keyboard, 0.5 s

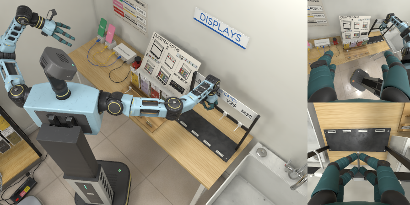R 349 1308 866, 9 99 -6, -70 11 71, 1, tips 19 -9 130, 19 8 131, -19 8 131, -19 -8 131. L -433 899 1027, 72 67 15, 40 -23 -89, 112, tips 19 66 131, 19 -66 131, -19 -66 131, -19 66 131. Base. Camera 1587, 1 83 56, 100 -1 0

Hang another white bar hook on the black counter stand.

R> f3 i2 j1 x1
